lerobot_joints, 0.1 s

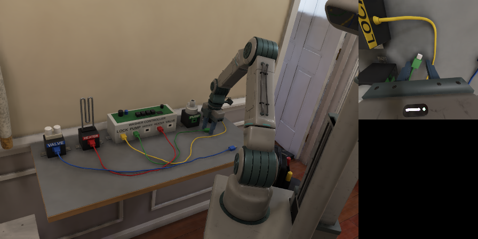R joints 83 41 15 100 -6 40 65, 244 -493 18, 10 4 -99, -74 67 -5, 40. Torso joints 520. Base. Camera 186 769 779, 14 -85 -50, -97 -21 10
{"j1.pos": 82.9, "j2.pos": 41.1, "j3.pos": 14.8, "j4.pos": 100.2, "j5.pos": -5.9, "j6.pos": 40.1, "j7.pos": 65.0, "grip.pos": 36, "t1.pos": 519.7, "forward.pos": 0.0, "left.pos": 0.0, "turn_left.pos": 0.0}

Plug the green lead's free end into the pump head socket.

{"j1.pos": 76.5, "j2.pos": 37.6, "j3.pos": 10.2, "j4.pos": 102.5, "j5.pos": -9.7, "j6.pos": 38.7, "j7.pos": 70.9, "grip.pos": 36, "t1.pos": 519.8, "forward.pos": -0.1, "left.pos": 0.0, "turn_left.pos": 0.0}
